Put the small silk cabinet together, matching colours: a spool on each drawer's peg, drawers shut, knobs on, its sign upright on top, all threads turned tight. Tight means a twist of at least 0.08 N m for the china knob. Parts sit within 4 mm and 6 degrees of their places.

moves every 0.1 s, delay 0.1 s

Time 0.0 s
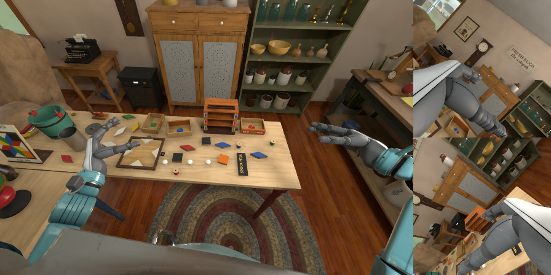C550 R578583326409507540539543582096t515488623i521606624m504606625e582608232 L437587330570497572571512431096t515512623i521394624m504394625e413600209

hold
Lm500502500
Li498500500m500519499
Li496500500m500544485
Li495500500m501555462
Lm502541456
Li498500500m502518469
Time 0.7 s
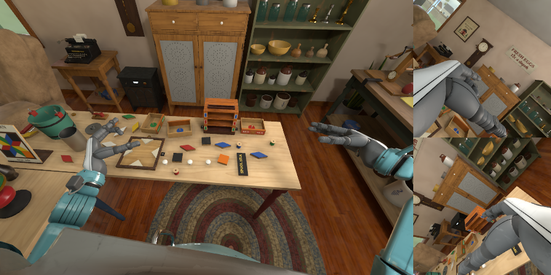C550 R578583326409507540539543582096t515488623i521606624m504606625e582608232 L437587330570497572571513431074t515512623i516395624m505452591e413600209

Lm501504487
Lm500501494
Lm500500495
Rm500498500
Ri498500500m500481499
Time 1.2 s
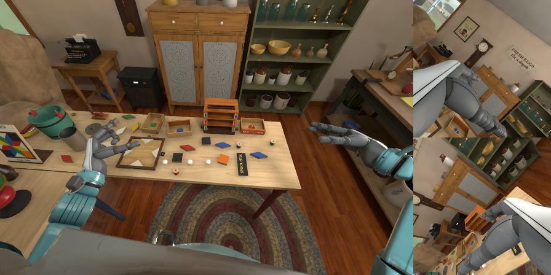C550 R578583326409507540539543582096t515488623i521606624m504606625e582608232 L437587330570497572571513431072t515512623i516395624m506456575e413600209

Ri496500500m500456485
Ri495500500m501445462
Rm502459456
Ri498500500m502482469
Rm501496487
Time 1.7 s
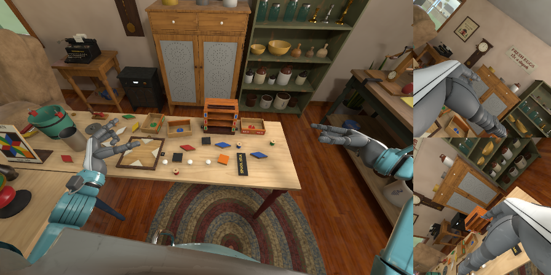C550 R578583326409507540539543582071t515488623i516604624m506544582e582608232 L437587330570497572571513431072t515512623i516395624m506456574e413600209

Rm500499494
Ri499499500m500500495
R504505501500502496500t500506501i499494501 L501503504499500503500t500494501i499506501
R509512503500504490500t500511501i500489501 L502507511497501509500t500489501i499511501
R515521505500508482500t500512501i500486501 L504513518495503515500t500488501i500512501
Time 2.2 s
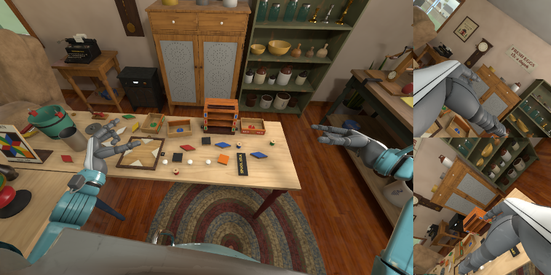C550 R580585326410513543544540580062t515494624i515598625m506544574e583608231 L438589332570502571570515431063t515506624i515401625m506456574e410600211

R520529508500511474500t500513500i500487500 L506518523493504520500t500487500i500512500
R522532507501510469500t500510500i500494500 L506521525492505525500t500498500i500503500
R520531503503507466500t500506500i500496500 L505523524492507528500t500490501i500511501m500500499
R516527499505503464500t500504500i500496500 L502523522492508529500t500496500i500504500m500500501
R510524497506499464500t500507500i500491500m500500498 L500522519491509529500t500492500i500507500m500500499
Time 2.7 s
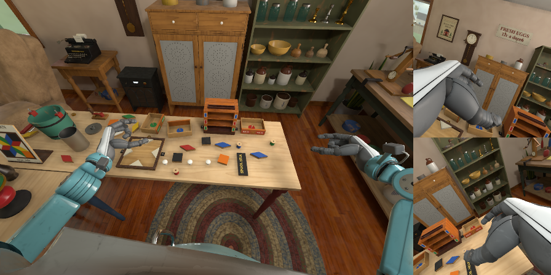C550 R591602329437554555568504573042t515507624i515585625m506544574e583609223 L440601344567542561551533421042t515493625i515416626m506456574e388592231

R503520494507496466500t500503500i500497500m500499500 L498520514492510527500t500483498i501516498m500500497e458457547
R497517492507492469500t500499500i500503500m500500501 L496517510493509524500t500500499i500501500m500500501
R495512492506491476500i500505500m500500501 L496513507494507519500t500504500i500494500m500500501
R496509494505493483500i500503500 L496509505495506514500m500500502
R497506497503496490500 L498505503497504508500
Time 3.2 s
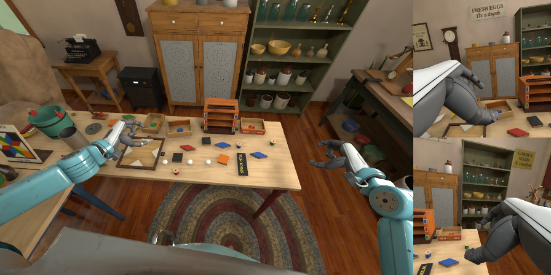C550 R592611326463573557551464578041t515508624i515585625m506543574e584607211 L438611349552572545524539411039t515490624i515416625m506456574e373574250

L499502501
R500500500500500499500 Lt500501500
L500500500500500500500
hold
R500502500 L500503500e502506498
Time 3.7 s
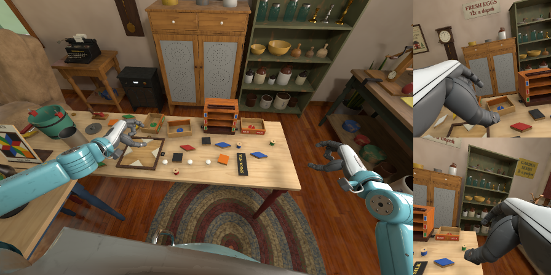C550 R592611325466574557548461579041t515508624i515585625m506543574e584607210 L438611349550574544522538410041t515492624i515415625m506456574e373572252

R500508500e503506499 L500508500e505519493
R500516500e505513498 L500516500e508531490
R500523500e505518498 L501523500e510538490
R500528500e504520497 L500528500e512541490
R500527500e504520498 L500526500e510538491
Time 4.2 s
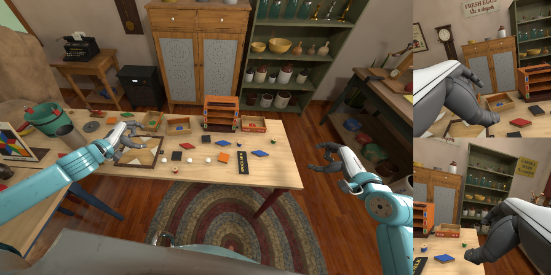C550 R591613324466574557548462579041t515508624i515585625m506543574e586606208 L438613348550574544522538410041t515492624i515415625m506456574e377580246

R500525500e503520499 L500524500e508533494
R500521500e503520500 L500521500e506530496
R500521500e503520500 L500521500e506529496
R500521500e503520500 L500521500e506529496
R500521500e503520500 L500522500e508530495
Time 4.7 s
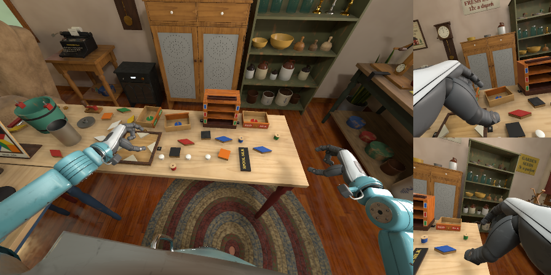C550 R591614322466574557548462579041t515508624i515585625m506543574e587605205 L437613346551574544522538410041t515492624i515415625m506456574e380584241

R500520500e503519500 L500521500e509531495
R500516500e504519500 L500516500e508529495
R500509500e504514500 L500509500e506523496
Le505512497
L500499500
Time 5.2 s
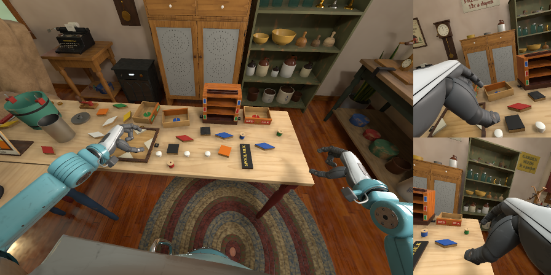C550 R591611320466574557548462579041t515508624i515585625m506543574e588604203 L437611343551574544522538410041t515492624i515415625m506456574e383588236

hold
hold
hold
L505513499497497498500
L509527497493495495500
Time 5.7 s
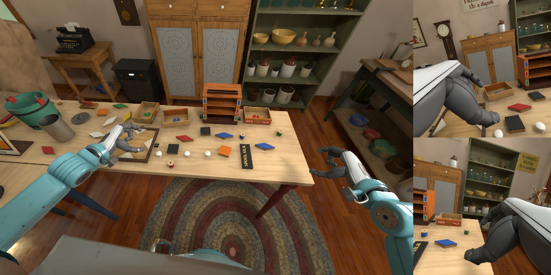C550 R591612320466574557548462579041t515508624i515585625m506543574e588604203 L438613343551574544523537410041t515492624i515415625m506456574e385590236

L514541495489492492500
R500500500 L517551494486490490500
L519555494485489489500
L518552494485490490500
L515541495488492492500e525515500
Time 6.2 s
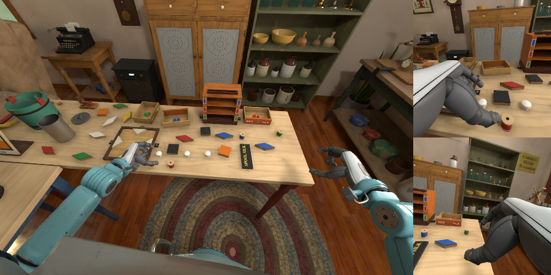C550 R591612320466574557548462579041t515508624i515585625m506543574e588604203 L446638340557574535543509410041t515492624i515415625m506456574e403603233

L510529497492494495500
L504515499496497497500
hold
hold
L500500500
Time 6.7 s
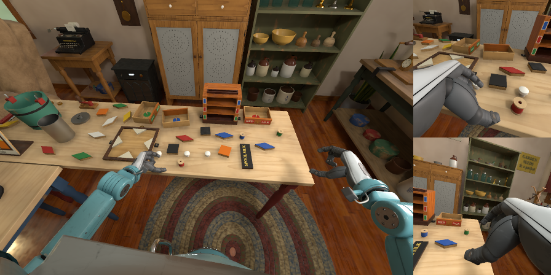C550 R591611320466574557548462579041t515508624i515585625m506543574e588604203 L449646339559574532548500412041t515492624i515415625m506456574e407605234

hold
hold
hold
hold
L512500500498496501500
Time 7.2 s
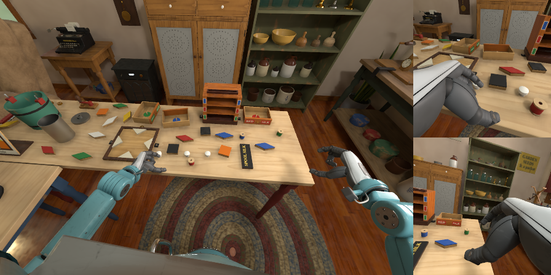C550 R591611320466574557548462579041t515508624i515585625m506543574e588604203 L449646339559574532548500412041t515492624i515415625m506456574e407605234

L526499500497492501500
L539499500498488501500e557517496
L544500500500485501500e556512498
L539500500501486500500e546507499
L529499500503489500500e533503499
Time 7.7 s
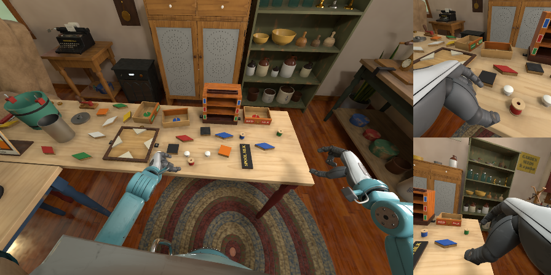C550 R591611320466574557548462579041t515508624i515585625m506543574e588604203 L467646340551575542565499424041t515492624i515415625m506456574e432612232

L515499500
hold
L500500500500500500500
hold
L501501501t500498500i500503500
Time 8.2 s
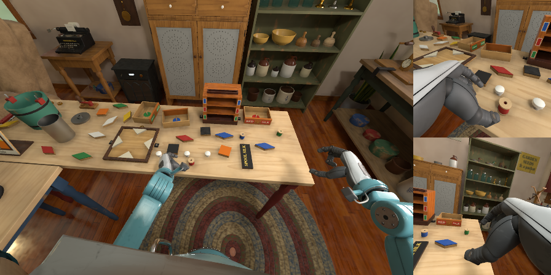C550 R591611320466574557548462579041t515508624i515585625m506543574e588604203 L471646340548574546569500427041t515492624i515415625m506456574e436612232

L505505503t500495500i500505500e498501506
L510509506i500505500e496501512
L514513509t500496500i500505500e498501517
L516516511t500497500i500505500e500501519
L514515510t500497500i500505500e499501519
